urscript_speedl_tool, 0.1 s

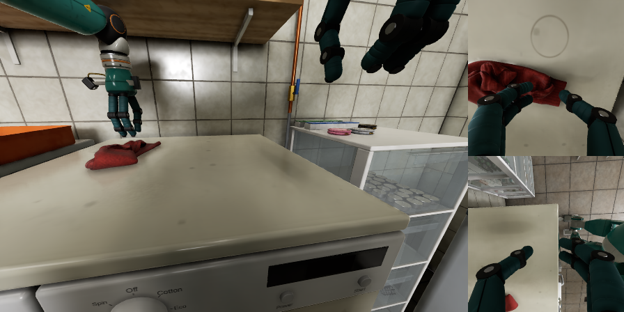R 124 -44 180, 0 100 1, 17 0 -99, 40, tips 0 -29 146, 12 28 146, -12 28 146. L -285 62 442, 1 100 5, -13 -4 99, 40, tips 0 29 145, 12 -28 146, -12 -28 147. Base. Head -10 18. Camera 121, 0 31 95, 100 0 0

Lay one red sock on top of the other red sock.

speedl(in_tool([0.000, 0.000, 0.000, 0.00, 0.00, 0.00]), a=5) # right
rq_move(175) # right
set_thumb([0.000, 0.000, 0.000]) # right
set_index([0.000, 0.000, 0.000]) # right
set_middle([0.000, 0.000, 0.000]) # right
speedl(in_tool([-0.013, 0.038, 0.006, -0.22, 0.04, 0.16]), a=5) # left
rq_move(174) # left
set_thumb([0.000, 0.000, 0.000]) # left
set_index([0.000, 0.000, 0.000]) # left
set_middle([0.000, 0.000, 0.000]) # left
set_base([0.000, 0.000, 0.00])
set_head([0.00, 0.00])
